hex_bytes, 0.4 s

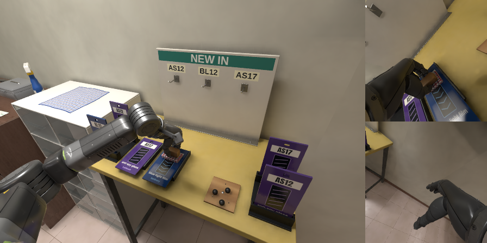R 576 246 -41, 0 100 0, 43 0 90, 96, tips 15 -12 123, 21 106 124, 4 106 125, -13 107 122, -28 104 102. L -57 449 486, -9 99 5, -58 -1 -81, 19, tips 14 -29 124, 22 -63 125, 4 -62 125, -13 -59 121, -27 -61 109. Base. Head 26 29. Camera 502, -2 55 83, 100 4 0

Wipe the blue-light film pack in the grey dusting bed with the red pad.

8067F77FA800800800000800800800800800800800800800800800800800800800859A5A7F980180D7FEF6A800800800800800800800800800800800800800800800800800800800800
